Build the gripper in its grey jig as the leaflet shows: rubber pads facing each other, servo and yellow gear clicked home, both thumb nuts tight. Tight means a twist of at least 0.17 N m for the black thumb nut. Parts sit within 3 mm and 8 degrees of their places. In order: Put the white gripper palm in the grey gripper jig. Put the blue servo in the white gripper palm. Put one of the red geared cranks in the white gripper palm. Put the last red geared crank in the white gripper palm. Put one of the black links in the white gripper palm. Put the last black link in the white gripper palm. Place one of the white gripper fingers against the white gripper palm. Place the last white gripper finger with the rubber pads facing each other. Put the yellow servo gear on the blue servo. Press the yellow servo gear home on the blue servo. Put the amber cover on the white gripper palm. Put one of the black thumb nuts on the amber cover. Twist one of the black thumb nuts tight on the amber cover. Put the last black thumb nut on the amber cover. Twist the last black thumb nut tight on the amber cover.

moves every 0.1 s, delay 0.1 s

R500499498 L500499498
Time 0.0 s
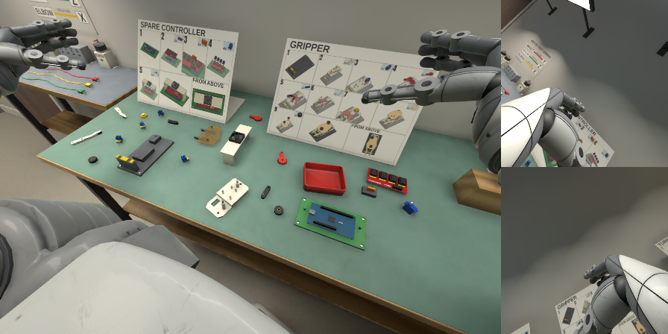C549 R550534321450525583577470556103t509490633i525612635m507613635r489613631e630572252 L410539361585507552550522416104t509510633i525388635m507387635r489387631e362575236 E537548

R500498498 L500497498
R500494498e500495500 L500493499e500495501
R501488499e500489500 L500488499e500490501
R501483499e500484500 L500483498e500484500
R500479498e500480501 L501479498e499479500
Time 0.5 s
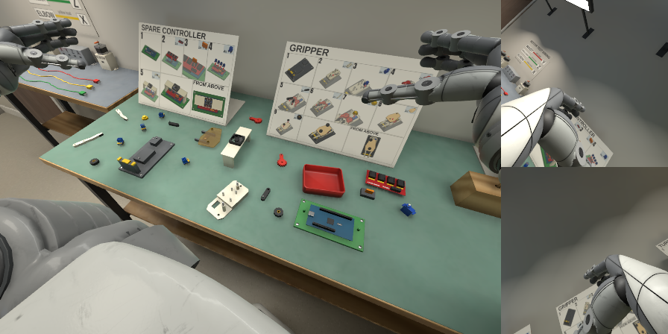C549 R550534321450526582577470556103t509490633i525612635m507613635r489613631e630572252 L410539361585507552550522416104t509510633i525388635m507387635r489387631e362576236 E537548

R500473498e500475502 L501474498e499475501
R500473498e500474502 L500473498e499474501
R500478498e500479500 L500477498e500478500
R500478498e500479500 L500477498e500479501
R500477498e500478500 L500477499e500479501
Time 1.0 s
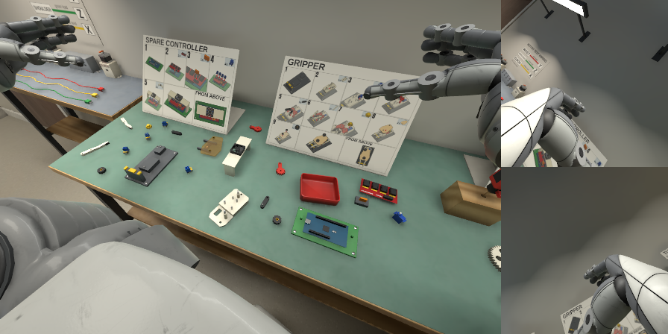C549 R550533320450525582577470556103t509490633i525612635m507613635r489613631e630570252 L410538361585508552550522416104t509510633i525388635m507387635r489387631e361573236 E537548

R501477498e500478500 L500476499e500478501
R501478498e500479500 L500477498e500478500
R500478499e500479500 L500478498e500479500
R500478499e500479500 L501478498e500479500
R500476498e500477501 L501476498e500477501
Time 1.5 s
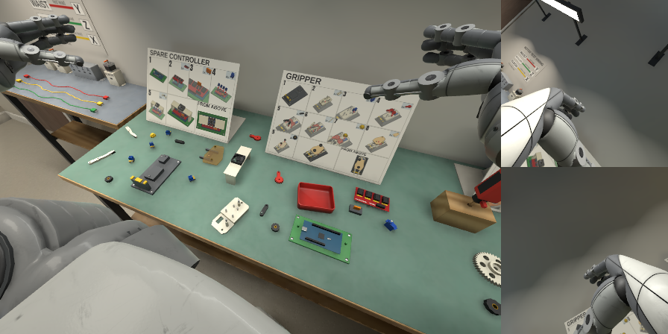C549 R550532321450525582577470556103t509490633i525612635m507613635r489613631e630572252 L410538361585508552550522416104t509510633i525388635m507387635r489387631e361574236 E537548

R500477498e500478500 L500477498e500478501
R500477498e500478500 L500476498e500478501
R500477498e500479500 L500477498e500478501
R501477498e500478500 L500477498e500478501
R501478498e500479500 L500477498e500479501
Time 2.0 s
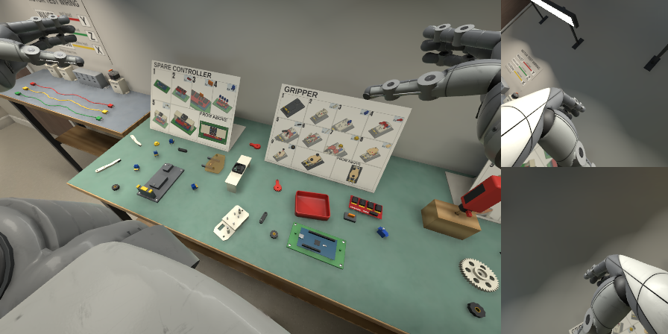C549 R550532320450525582577470556103t509490633i525612635m507613635r489613631e630572252 L410538361585508552550522416104t509510633i525388635m507387635r489387631e361575236 E537548

R500477498e500478500 L500476498e500478501
R500478498e500478500 L501477498e500478501
R500479498e500480500 L501479498e500480500
R500482498e500483499 L500482498e501483500
R500486498e500487498 L500487498e501487500
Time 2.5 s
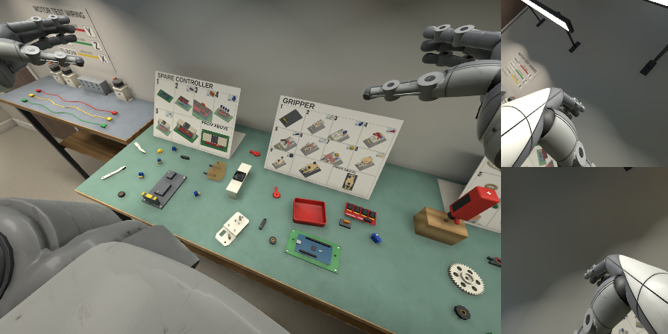C549 R550533320450525582577470556103t509490633i525612635m507613635r489613631e630572252 L411538361585508552550522416104t509510633i525388635m507387635r489387631e361575236 E537548

R501492498 L500492498
R501497498
hold
hold
hold
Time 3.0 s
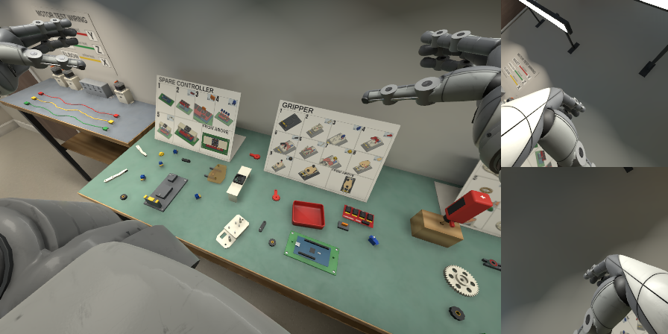C549 R550534320450526582577470556103t509490633i525612635m507613635r489613631e630572252 L410539361585507552550522416104t509510633i525388635m507387635r489387631e362575235 E537548

hold
R500499498
R497501497500498502500
R493505496498495505500e501505497
R488510495496491509500e503508493
R484514492495488513500e504511489
R480517488493484518500e502517486
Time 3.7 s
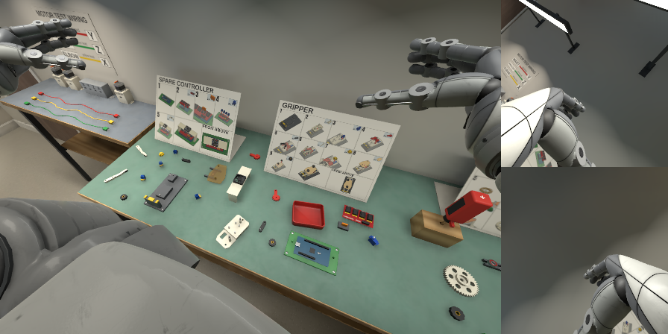C549 R546537319440523577574480564103t509490633i525612635m507613635r489613631e631575249 L410539360585507552550522416104t509510633i525388635m507387635r489387631e362575235 E537548

R475518484490481524500e503521484
R473517479487479530500e503524481
R473513473485478535500e503526477
R476507468482477541500e503528472
R481499465478476548500e502530469
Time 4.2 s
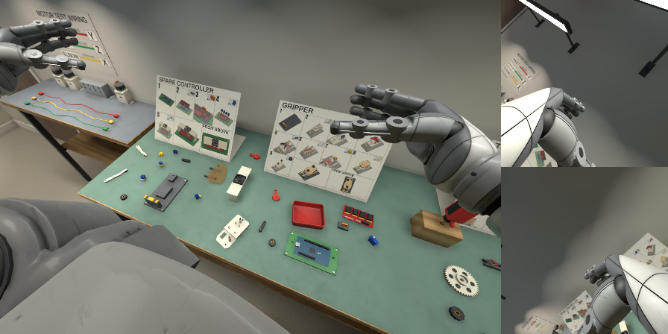C549 R531545308412497548545528585103t509490633i525612635m507613635r489613631e632588239 L410539361585508552550522416104t509510633i525388635m507387635r489387631e362575235 E537548

R489489465475476555500e501531465
R501480468473477559500e499531463
R517473474470478564500e497531460
R535471484468480569500e495530458
R552473495468483572500e493529457
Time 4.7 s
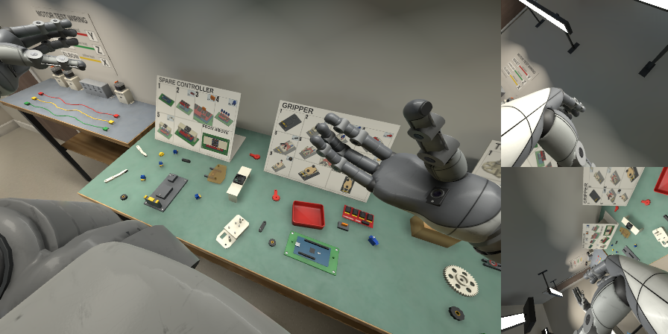C549 R531535294431435533466569564103t509490633i525612635m506613635r489613631e631600225 L410539361585507552550522416104t509510633i525388635m507387635r489387631e362575236 E537548

R569482506468485575500e490529456
R583497514469488576500e486528457
R593517521470493577500e483529458
R597537520474497577500e482526459
R598559519475502575500e483521458
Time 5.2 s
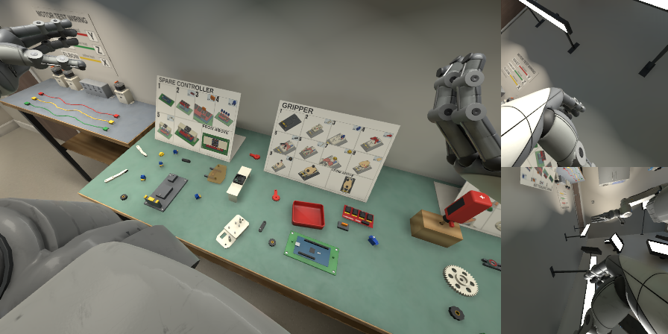C549 R576532301531441574405479523103t509490633i525612635m506613635r489613631e626615198 L410539361585507552550522416104t509510633i525388635m507387635r489387631e362575236 E537548

R593576511478507572500e483517460
R583590502481512568500e484513463
R571598492482516562500e485510465
R557598482484519555500e486507469
R544595475485521548500e487505473 L500499499
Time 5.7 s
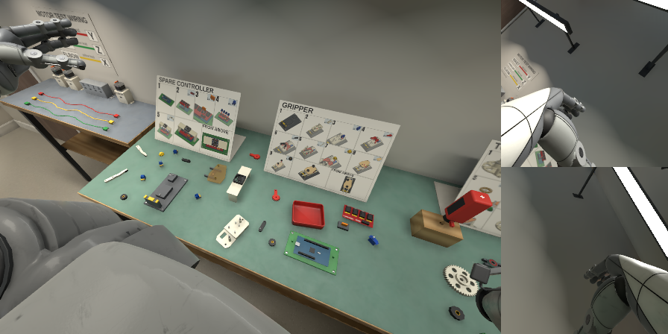C549 R621579304561534572485416553103t509490633i525612635m506613635r489613631e618620178 L410539361585507552550522416104t509510633i525388635m507387635r489387631e362575236 E537548

R532587469486521541500e489503477
R522576467487519534500e491502480
R514563469489517527500e492501484
R508548473491515520500e494500489
R504534479493511513500e496500493
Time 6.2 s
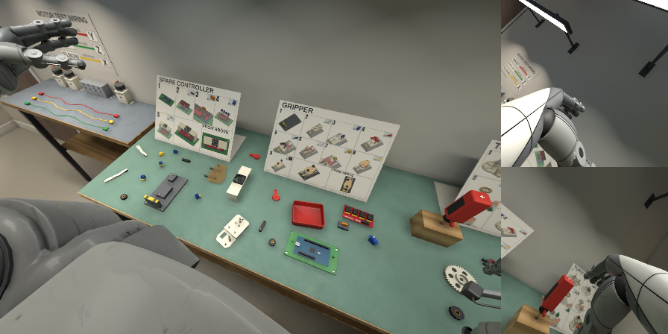C549 R633618289543579544549438562103t509490633i525612635m506613635r489613631e613621168 L410539361585507552550522416104t509510633i525388635m507387635r489387631e362575236 E537548

R502520486495507508500e499500496
R501508494
hold
hold
hold
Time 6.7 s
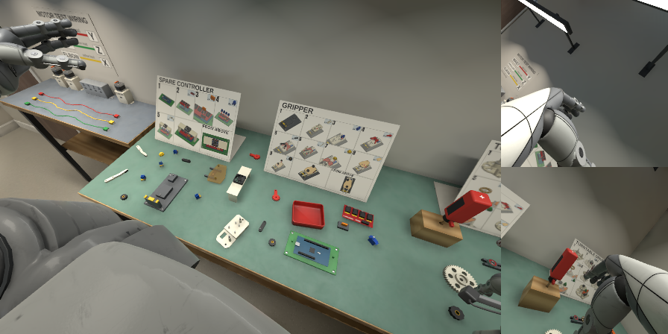C549 R634628283536587534563450560103t509490633i525612635m506613635r489613631e612622166 L410539361585507552550522416104t509510633i525388635m507387635r489387631e362575236 E537548

hold
hold
R500499499
R501499498
hold
R500499499
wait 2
L500500500500500499500
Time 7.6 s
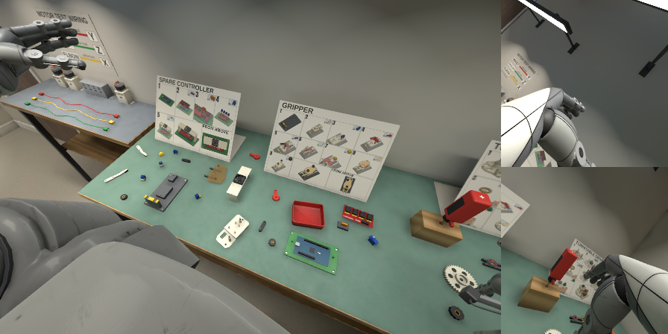C549 R634628283536587534563450560103t509490633i525612635m506613635r489613631e612621166 L410539361585507552550522416104t509510633i525388635m507387635r489387631e362575236 E537548

L501501501499500496500
L501504502497501491500
L502506504496501486500
L502509507494501481500
L503512510492502476500
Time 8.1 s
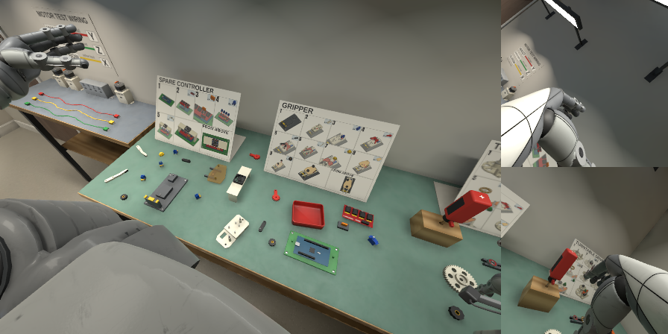C549 R634628283536587534563450560103t509490633i525612635m506613635r489613631e612621166 L411541363586496551551510415104t509510633i525388635m507387635r489387631e362577237 E537548

L504515511490502472500e502517510
L505519513488502467500
L505522515487503463500
L507526517485504460500
L510531518483504456500
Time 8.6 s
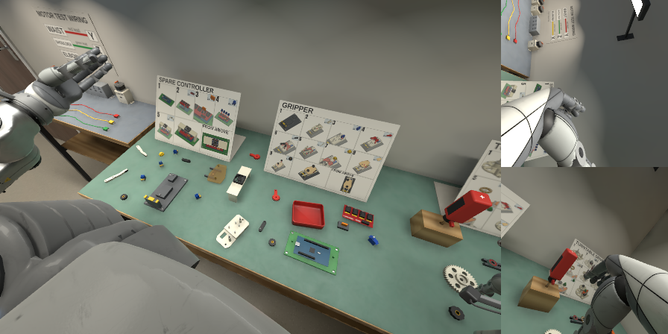C549 R634628283536587534563450560103t509490633i525612635m506613635r489613631e612621166 L413550371572454552535459416104t509510633i525388635m507387635r489387631e364589244 E537548

L513537518481504453500
L516542519479504451500e507521518
L521545518477505449500e506518520
L526549517476505447500e507519522
L532552515475505446500e509521524
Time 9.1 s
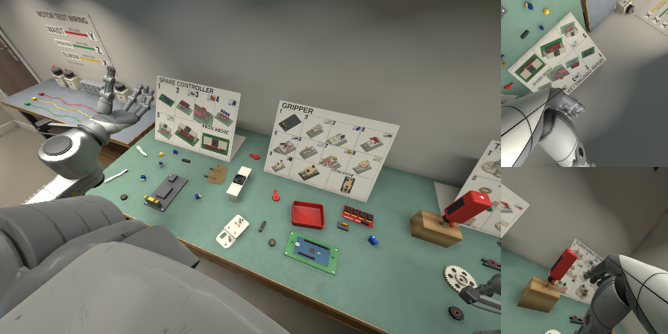C549 R634628282536587534563450560103t509490633i525612635m506613635r489613631e612621166 L419570381527432569478426436104t509510633i525388635m507387635r489387631e368601252 E537548

L539552513474504446500e510520527
L544552511472504446500e511519530
L549549509472503446500e511517534
L553544507472502448500e512515538
L557539504472502449500e513513541
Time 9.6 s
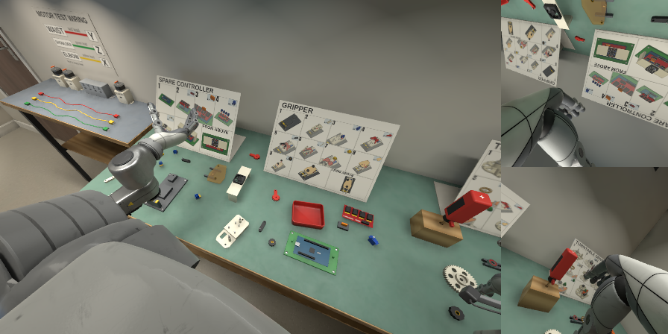C549 R634628282536587534563450560103t509490633i525612635m506613635r489613631e612621166 L440598388479471593413462469104t509510633i525388635m507387635r489387631e376614266 E537548

L558534501472501451500e514511542
L559528498472499454500e516509544
L558523495473498457500e517506545
L556519492474497461500e517503543
L553516490474497464500e517501542
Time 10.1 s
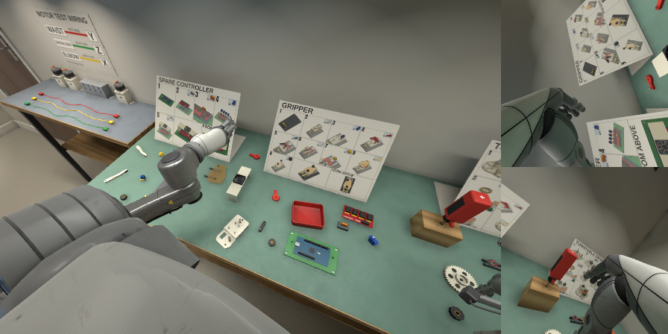C549 R634628282536587534563450560103t509490633i525612635m506613635r489613631e612621166 L474619388483543589411532467104t509510633i525388635m507387635r489387631e387623291 E537548

L549512489476496467500e517499540
L544510487477495471500e517498537
L539507487479494474500e516496534
L534506487481494477500e515496530
L529505488483494481500e514495527
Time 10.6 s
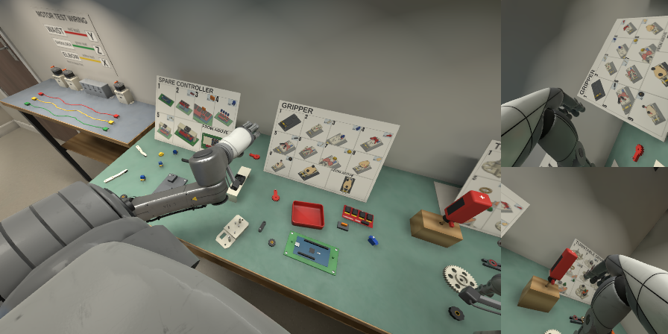C549 R634628282536587534563450560103t509490633i525612635m506613635r489613631e612621165 L497626380507577564439553442104t509510633i525388635m507387635r489387631e397622309 E537548

L524504489485494484500e513495524
L520502491488494486500e511495521
L516501492490495489500e509495518
L512500493492496492500e508495515
L508500495494497494500e506496510
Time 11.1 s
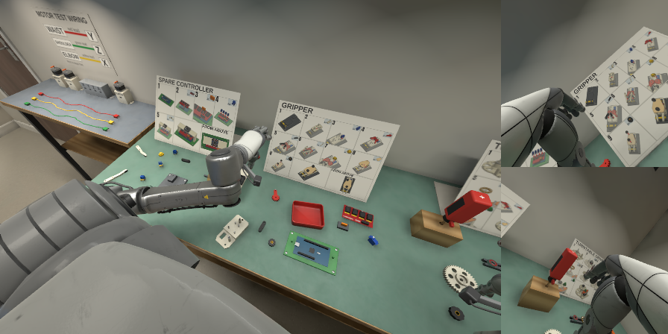C549 R634628282536587534563450560103t509490633i525612635m506613635r489613631e612621165 L508628375520586547458551425104t509510633i525388635m507387635r489387631e402620319 E537548

L505500496496498496500e504498507
Le502499504
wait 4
L499499499
hold
hold
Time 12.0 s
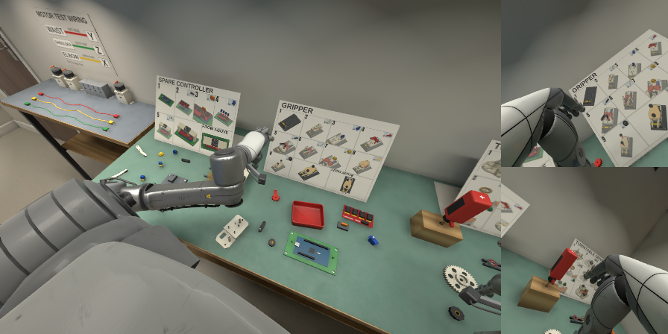C549 R634628282536587534563450560103t509490633i525612635m506613635r489613631e612621165 L509628375522587545461550423104t509510633i525388635m507387635r489387631e403619321 E537548

E493501
E471505
E439511
E407517
E388521
E389520
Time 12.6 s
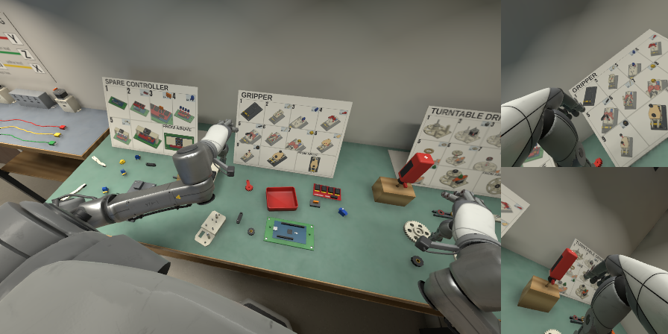C551 R616627315526587542546450574103t509490633i525612635m506613635r489613631e624620197 L472627373510587549482550415104t509510633i525388635m507387635r489387631e383618294 E522551

L500499498 E409517
E444510
hold
hold
hold
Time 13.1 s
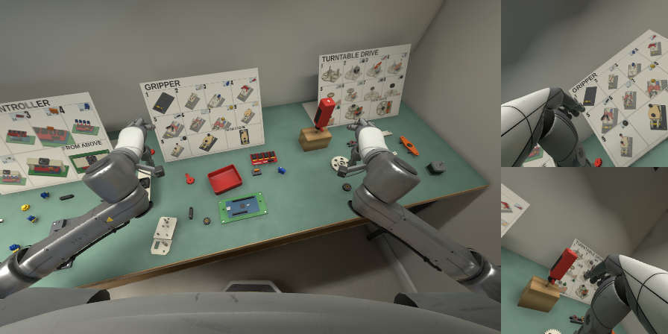C555 R575626354509587549515450585103t509490633i525612635m506613635r489613631e627619247 L420626354491587549515550415104t509510633i525388635m507387635r489387631e367617247 E500555

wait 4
Lr500503500
Lr499526500
Li501500500r499558481
Lr500563454
Lr501540446
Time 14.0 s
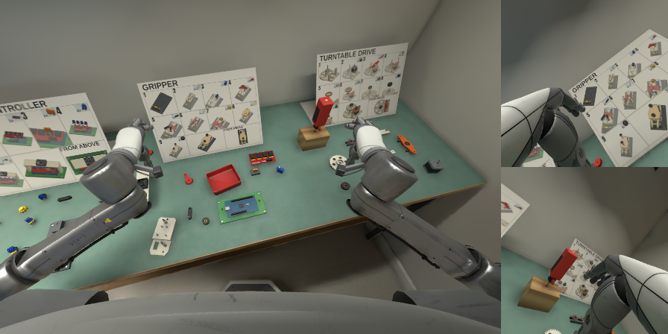C555 R575626354509587549515450585103t509490633i525612635m506613635r489613631e627619247 L420626353491587549515550415104t509510633i525388635m507387635r487431623e367617247 E500555

Lr502514463
hold
Lr501501493
Lr500499495 B499499502
B491496510
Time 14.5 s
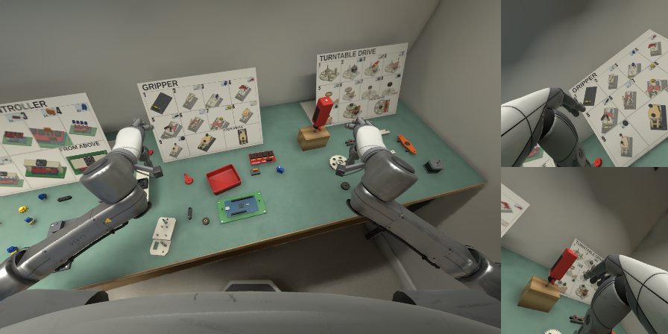C555 R575626354509587549515450585103t509490633i525612635m506613635r489613631e627619247 L420626353491587549515550415104t509510633i526388635m507387635r490457574e367617247 E500555

B477489525
B464482541
B455477552
L502496495501500500500 B451476556
B453477554
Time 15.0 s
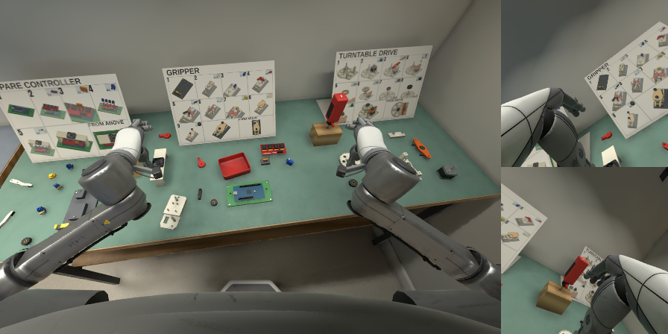C555 R575625353509587549515450585103t509490633i525612635m506613635r489613631e627619246 L420626353491587549515550415104t509510633i526388635m507387635r489456571e367617252 E500555

B461480546
B474486531
B488494515
hold
hold
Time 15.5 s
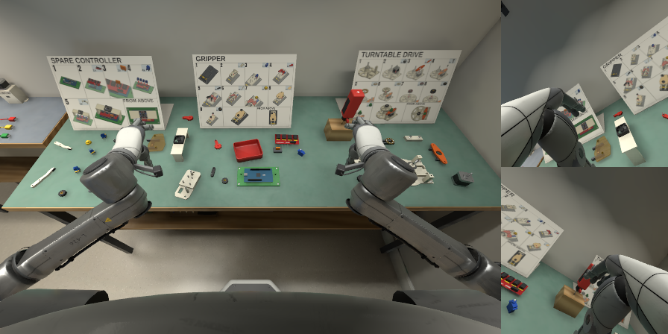C555 R575626355508587549515450585103t509490633i525612635m506613635r489613631e626619249 L420625354491586550515550415104t509510633i526388635m507387635r489456571e366617249 E500555

hold
hold
hold
hold
hold
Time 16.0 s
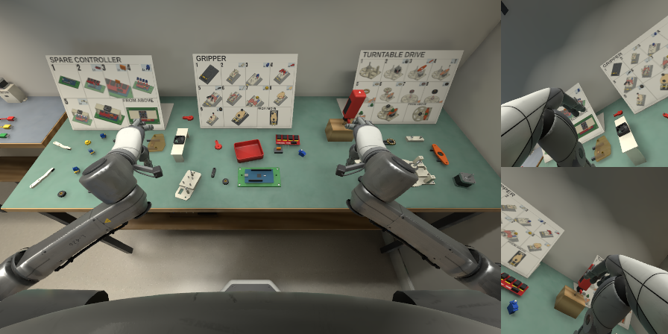C555 R575626354509587549515450585103t509490633i525612635m506613635r489613631e627619247 L420626354491587549515550415104t509510633i526388635m507387635r489456571e367617247 E500555

hold
hold
hold
L502500499498505500500t501495501i500504501m500503500
L503503501494510500500t501491501i500508501m500507500
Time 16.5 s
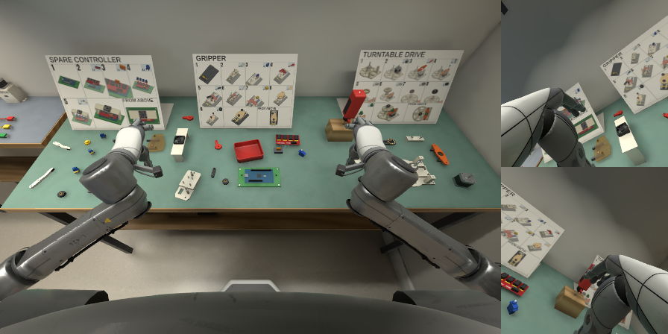C555 R575626354509587549515450585103t509490633i525612635m506613635r489613631e627619247 L420626353491587549515550414104t509510633i526388635m507387635r489456571e367617247 E500555

L505506503490517501500t502489500i500510500m500510500
L508508504487524501500t502490500i500510500m500511500
L511510505485530502500t500498500i500499500m500502500
L513511506484534503500t501484501i499508501m500510500r500500498
L513510506485536504500t500498500i500502500m500502500r500501500
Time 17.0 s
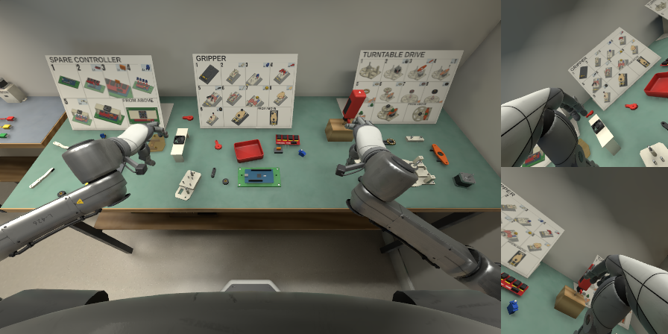C555 R575626354509587549515450585103t509490633i525612635m506613635r489613631e627619247 L425631355504595530477530408083t511498634i526398636m506398635r489456571e356600253 E500555

L514509506486537504500i500501499m500504500r500500501
L514510505489537505500t499505499i500500499r500500501
L514511506491537505500t500491500i500502500m500506500r500499499
L514513506493537506500t501477499i499510501m500512499r500500497
L515515505495538506500t500502500i500501500m500499500r500500501
